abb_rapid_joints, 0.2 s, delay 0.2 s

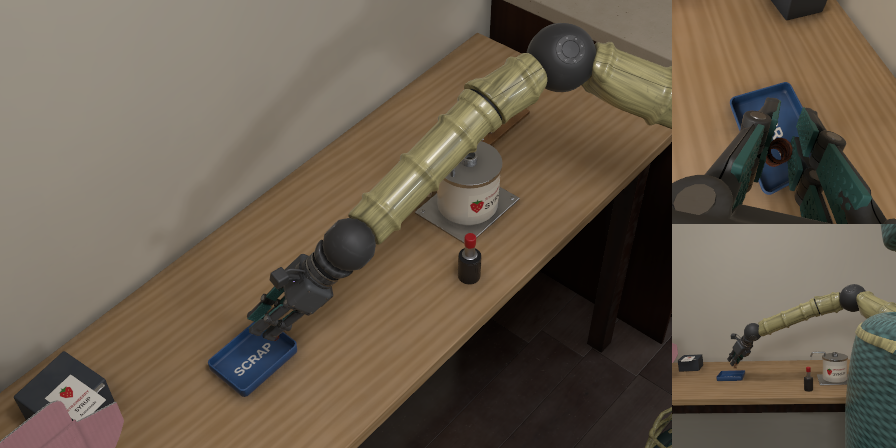R joints 112 -5 59 72 86 35 55, 918 335 109, 58 38 -72, 55 -83 0, 19. Torso joints 503. Base. Camera 272 1220 1502, 33 -60 -73, -91 -41 -7
MoveAbsJ [112.2,-4.5,59.3,71.7,86.0,35.2,54.6], vmax, fine, tool0;
g_MoveTo 19.4;
Set_torso [503.4];
Set_base [0.0,0.0,0.0];

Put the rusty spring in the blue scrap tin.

MoveAbsJ [106.1,-8.6,59.2,61.4,87.3,34.1,48.9], vmax, fine, tool0;
g_MoveTo 10.2;
Set_base [-0.1,0.0,0.0];
